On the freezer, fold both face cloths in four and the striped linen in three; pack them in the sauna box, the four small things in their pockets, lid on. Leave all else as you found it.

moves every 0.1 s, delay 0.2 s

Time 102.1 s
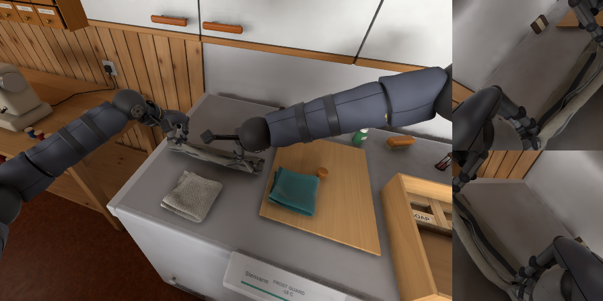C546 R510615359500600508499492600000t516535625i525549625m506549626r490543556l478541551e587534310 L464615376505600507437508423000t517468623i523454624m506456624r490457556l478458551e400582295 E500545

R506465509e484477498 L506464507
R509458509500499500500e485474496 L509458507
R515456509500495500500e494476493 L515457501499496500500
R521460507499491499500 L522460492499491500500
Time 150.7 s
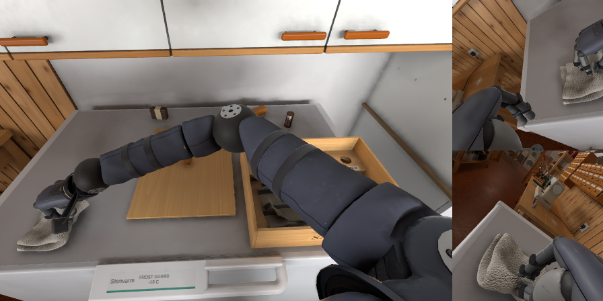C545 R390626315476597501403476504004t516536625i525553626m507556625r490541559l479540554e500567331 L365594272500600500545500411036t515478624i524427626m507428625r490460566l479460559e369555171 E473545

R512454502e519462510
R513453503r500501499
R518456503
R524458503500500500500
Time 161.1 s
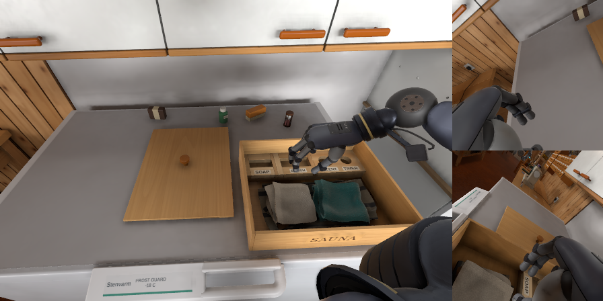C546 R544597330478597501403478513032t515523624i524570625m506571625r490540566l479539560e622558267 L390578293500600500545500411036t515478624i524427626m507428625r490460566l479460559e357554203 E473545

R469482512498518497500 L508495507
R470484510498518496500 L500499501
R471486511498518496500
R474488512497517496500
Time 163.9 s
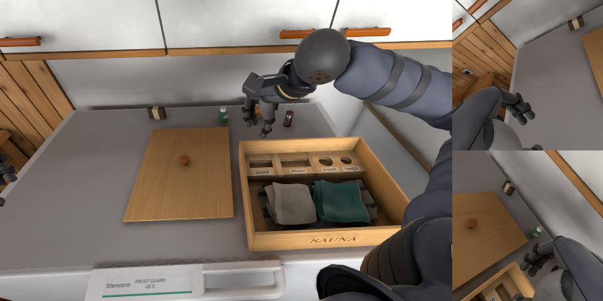C546 R515579347500600500455500589032t515523624i524570625m506571625r490540566l479539560e599553314 L398574301500600500545500411036t515478624i524427626m507428625r490460566l479460559e357552216 E473545

B500500485
B500500476
B500500469
R500502501 B499500462
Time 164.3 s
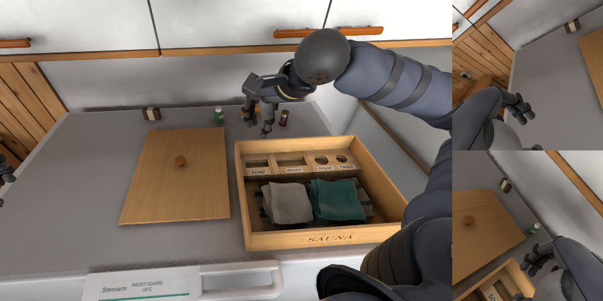C546 R515579346500600500455500589032t515523624i524570625m506571625r490540566l479539560e599553314 L398574300500600500545500411036t515478624i524427626m507428625r490460566l479460559e357552215 E473545

B498500456
L506499504 B498500449
R508502502 B499500441
R505503503 B500500436
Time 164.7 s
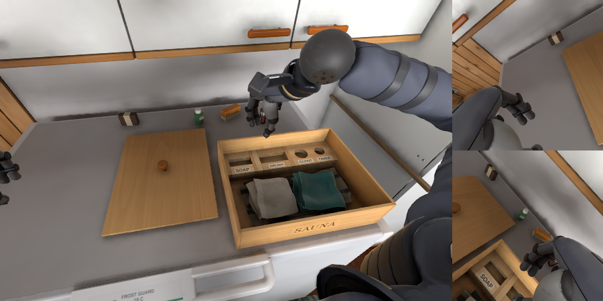C546 R518578347500600500455500589032t515523624i524570625m506571625r490540566l479539560e606553314 L401574302501600500545500411036t515478624i524427626m507428625r490460566l479460559e363551219 E473545

B500500431
L493505502 B499500428
B500500424
R504498495 L504498495 B500500421
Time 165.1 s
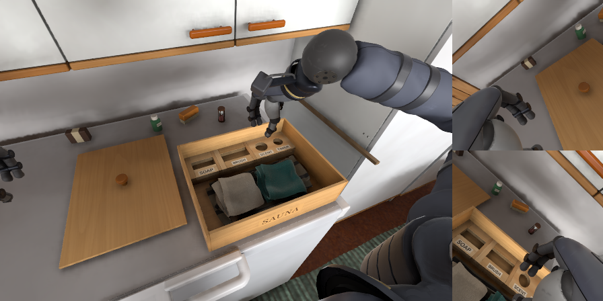C546 R519579348500600499455500589032t515523624i524570625m506571625r490540566l479539560e603553314 L402574302500600499545500411036t515478624i524427626m507428625r490460566l479460559e362550216 E473545

B499500419
B499500418
R503503501 B500500417
B500500419
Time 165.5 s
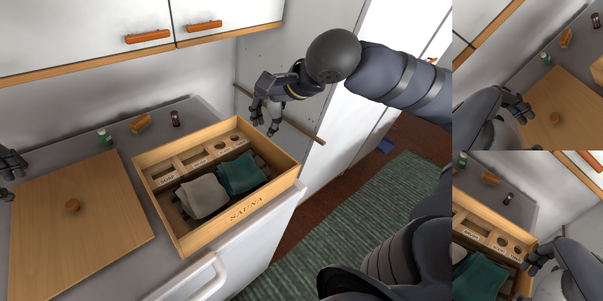C546 R520579348500600500455500589032t515523624i524570625m506571625r490540566l479539560e605554315 L404574302500600500545500411036t515478624i524427626m507428625r490460566l479460559e363550218 E473545

B500500421
B500499423
B500499426
R502501501500501500500 B500498428
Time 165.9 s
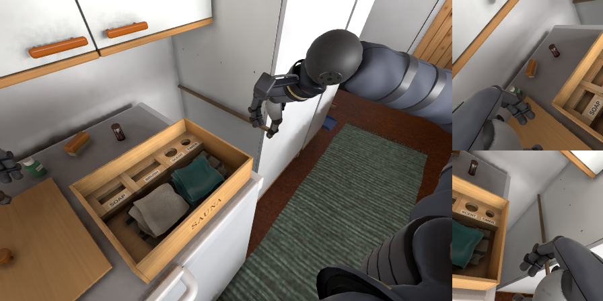C546 R520579346500600500455500589032t515523624i524570625m506571625r490540566l479539560e605553312 L403574301500600500545500411036t515478624i524427626m507428625r490460566l479460559e363550215 E473545

B501498434
B501498440
B500498449
B499498455
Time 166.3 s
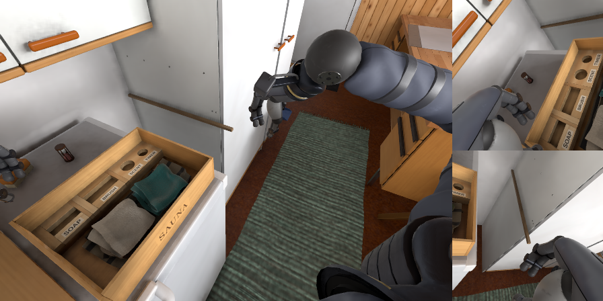C546 R520579347500600500455500590032t515523624i524570625m506571625r490540566l479539560e608554310 L403574302500600500545500411036t515478624i524427626m507428625r490460566l479460559e363551221 E473545

R497494485 L497497485 B498497462
R497499497 B497497470
B498497476
L500505512 B499497484
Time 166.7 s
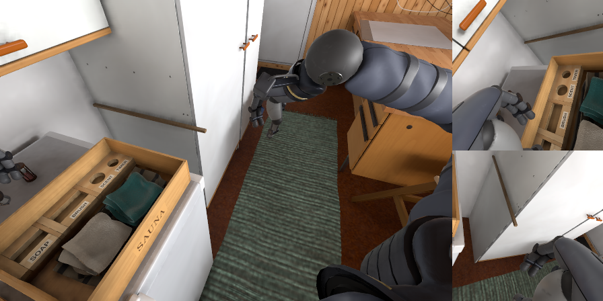C545 R519578348500600501455499589032t515523624i524570625m506571625r490540566l479539560e606553316 L403573302500600501545501411036t515478624i524427626m507428625r490460566l479460559e362551222 E473545

R501504506 L501502505 B500498494
hold
hold
hold
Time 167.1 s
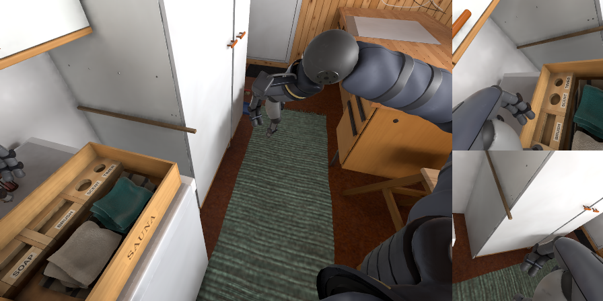C546 R519580348500600499455501589032t515523624i524570625m506571625r490540566l479539560e607553310 L403574302500600499545499411036t515478624i524427626m507428625r490460566l479460559e363550219 E473545

hold
hold
R502503504
hold
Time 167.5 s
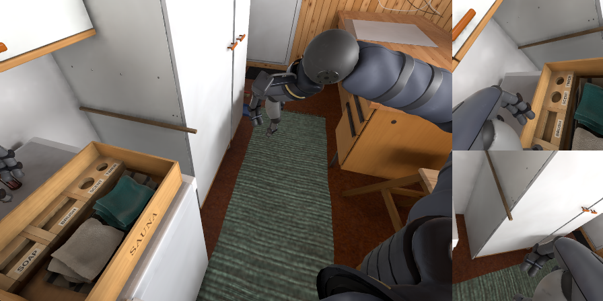C546 R520578348500600500455500589032t515523624i524570625m506571625r490540566l479539560e608553313 L403574303500600500545500411036t515478624i524427626m507428625r490460566l479460559e364550223 E473545

hold
hold
B500500500
E512500
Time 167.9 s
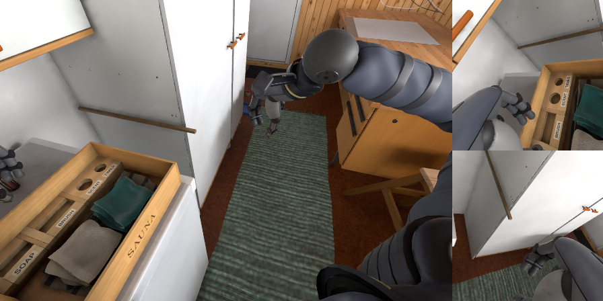C546 R519579348500600500455500590032t515523624i524570625m506571625r490540566l479539560e607553312 L403573302500600500545500411036t515478624i524427626m507428625r490460566l479460559e362550221 E473545

E537500
E570500
E602500
E627500
